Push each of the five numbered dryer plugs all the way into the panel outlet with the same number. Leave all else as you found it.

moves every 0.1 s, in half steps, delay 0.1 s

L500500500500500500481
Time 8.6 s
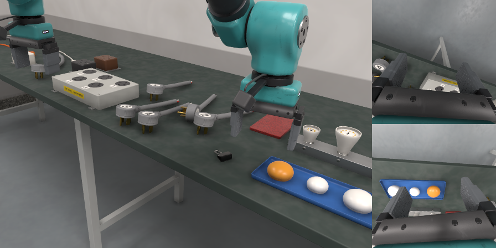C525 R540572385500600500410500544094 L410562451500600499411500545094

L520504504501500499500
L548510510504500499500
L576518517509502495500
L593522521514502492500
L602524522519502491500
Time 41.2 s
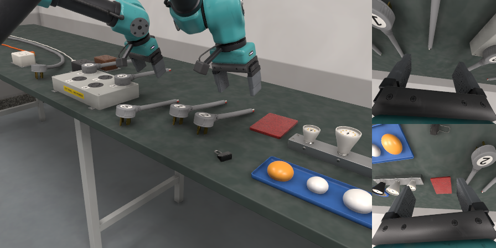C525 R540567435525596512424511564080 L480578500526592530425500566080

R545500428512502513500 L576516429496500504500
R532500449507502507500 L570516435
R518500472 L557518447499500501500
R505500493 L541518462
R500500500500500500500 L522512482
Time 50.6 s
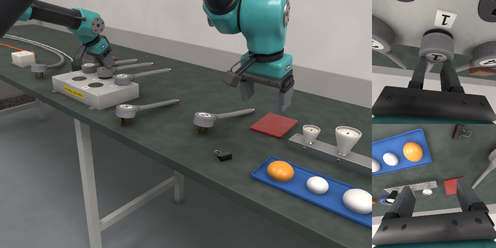C525 R548567421517597520425500566080 L429588556534586539424500565030

L500558497
L500556497
L500560497
L500562497
L502564496
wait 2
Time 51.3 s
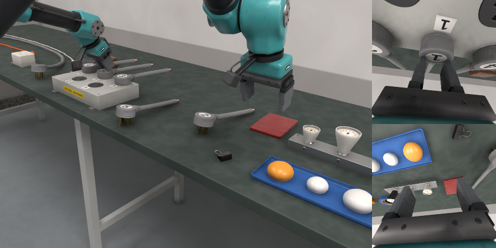C525 R548567421517597520425500566080 L429589556534585540424500565030

L500528497
L503500492
L514490468494500503500
L523488443496498504540
L531492419494498505540
L536498407490498507540
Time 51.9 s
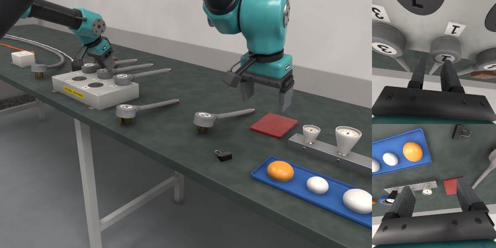C525 R548567421517597519425500566080 L433587547531588536424500565040

L539498401487498509536
L538500402484498512500
L539502398484498512500
L538502400485498514500
L536502401484498515500
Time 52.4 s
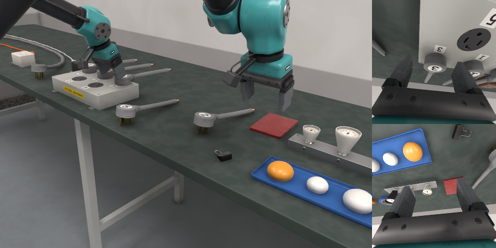C525 R548567421517597519425500566080 L443587520522594526423501563080

L538500400483498513500
L538502400484498512500
L539502401485498511500
L539504401485498511500
L538504405488498508500
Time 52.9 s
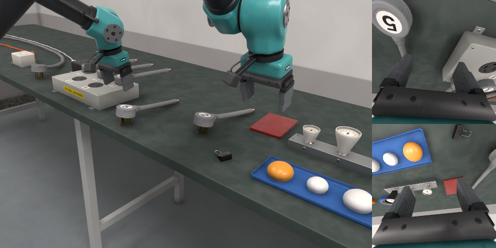C525 R548567421517597519425500566080 L453588493510599513421500562080

L530506423491498505500
L522504447
L511504471499500501500
hold
hold
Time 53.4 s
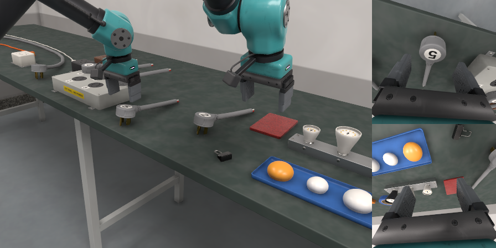C525 R548567421517597519425500566080 L459589478506599508421500561080

hold
L504520502499502501500
L507538502497504500500
L507548502
L503546503500502500500
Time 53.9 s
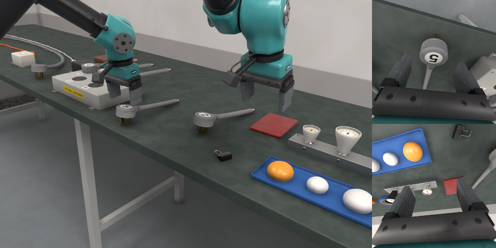C525 R548567421517597519425500566080 L460594478506600507422501562080

L503538503
L501528501
L503514500
L500504500
L500500500
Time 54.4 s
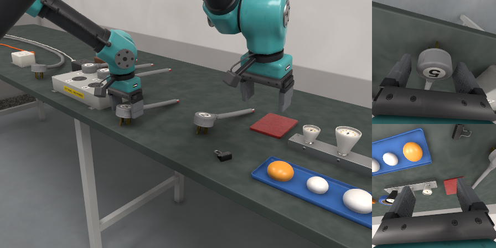C525 R548567421517597519425500566080 L460602478506600507422500563080

L500500500500500500467
hold
hold
hold
hold
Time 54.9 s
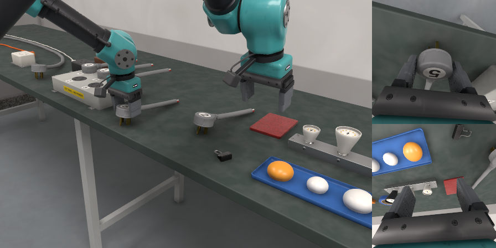C525 R548567421517597519425500566080 L460602478506600507422500563058

hold
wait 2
L494470508
L488440519501500499500
L473428541504502496500
L458438561506502495500
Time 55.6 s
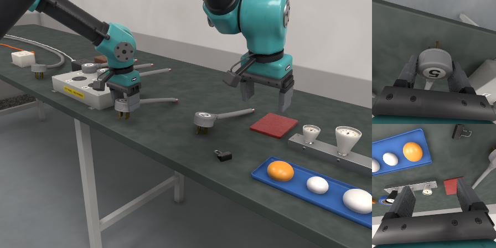C525 R548567421517597520425500566080 L458594481507600507422500563057

L446448577506502495500
L442464584507502496500
L439478590509502495500
L440484588507502493500
L439490590507502493500
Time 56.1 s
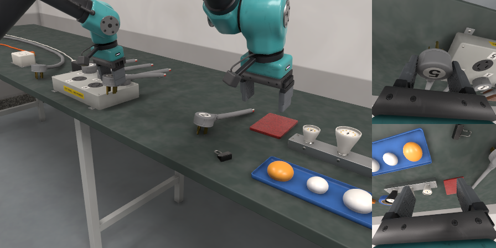C525 R548567421517597520425500566080 L444583503512598513424501565057

L439496590509502495500
L440500588509502495500
L443506583507502496500
L455514566
L469520546503500497500
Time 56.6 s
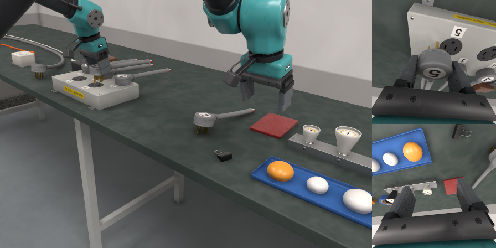C525 R548567421517597520425500566080 L428584527516597518425500566057

L485514522
L495504507
hold
L500498500
hold
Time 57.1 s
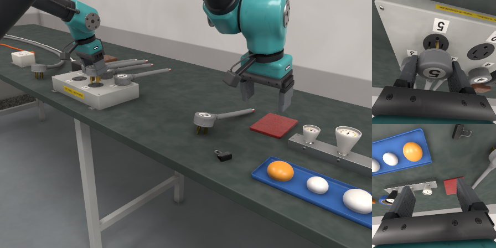C525 R548567421517597519425500566080 L425586531517597519425500566057

hold
L500504500500498500500
L500510500
L500514500500498500500
L500514500
L500516500
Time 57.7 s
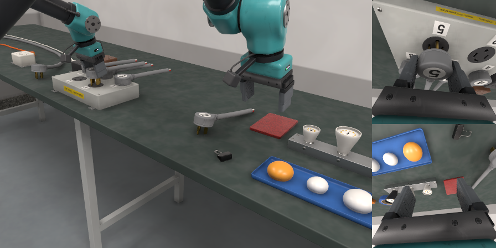C525 R548567421517597519425500566080 L425589531517597519424500565057

L500520500
L500524500
L500524500
L500526500
L500530500
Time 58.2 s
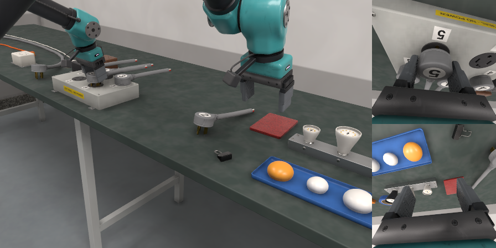C525 R548567421517597519425500566080 L425593531517597519424500565057

L500524500
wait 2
L500512500
L500504500500500500510
hold
L500502500
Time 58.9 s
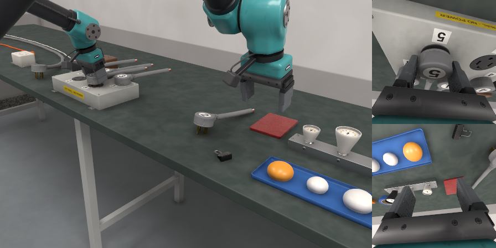C525 R548567421517597519425500566080 L425594531517597519424500565067

L500500500
L501494501
L505474506
L510454510
L508460509
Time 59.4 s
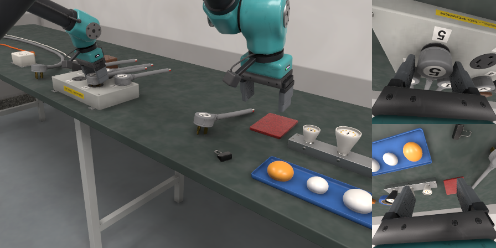C525 R548567421517597519425500566080 L425592531517597519424500565067

L504480504
L501494501
hold
hold
L500500500500500500463
hold
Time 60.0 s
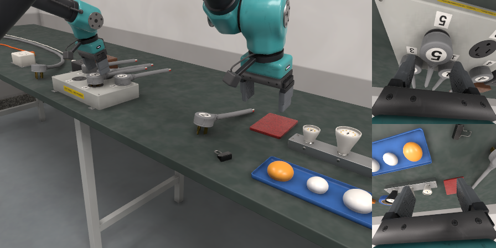C525 R548567421517597519425500566080 L426586533517597519424500565067

hold
hold
hold
hold
L500502500
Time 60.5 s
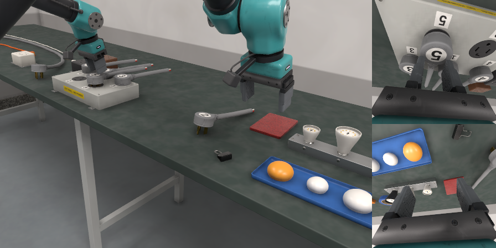C525 R548567421517597519425500566080 L426586533517597519424500565030

L500510500
L500518500
L500526500
L499532499
L499542499
